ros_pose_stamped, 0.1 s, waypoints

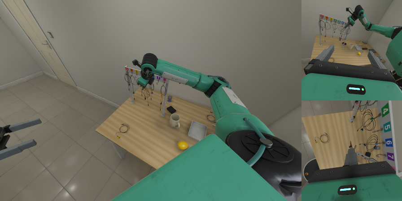R 621 -264 391, 42 -5 -91, 47 -84 26, 0. L 474 229 466, 13 -98 -15, -97 -16 18, 110. Base. Head -29 44. Camera 127 -39 782, 63 -35 -69, -48 -88 0
right_pose: {position: {x: 0.6211, y: -0.2641, z: 0.3911}, orientation: {x: 0.939, y: 0.267, z: 0.202, w: 0.082}}
right_gripper: {position: 0.0000}
left_pose: {position: {x: 0.4737, y: 0.2292, z: 0.4657}, orientation: {x: 0.613, y: -0.445, z: 0.451, w: 0.472}}
left_gripper: {position: 0.1100}
base: {forward: 0.0000, left: 0.0000, turn_left: 0.000}
head: {pan: -0.502, tilt: 0.762}

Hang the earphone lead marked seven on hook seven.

right_pose: {position: {x: 0.6079, y: -0.2932, z: 0.4160}, orientation: {x: 0.939, y: 0.266, z: 0.199, w: 0.084}}
left_pose: {position: {x: 0.4740, y: 0.2295, z: 0.4654}, orientation: {x: 0.613, y: -0.445, z: 0.451, w: 0.471}}
base: {forward: -0.0001, left: -0.0003, turn_left: 0.001}
head: {pan: -0.499, tilt: 0.761}
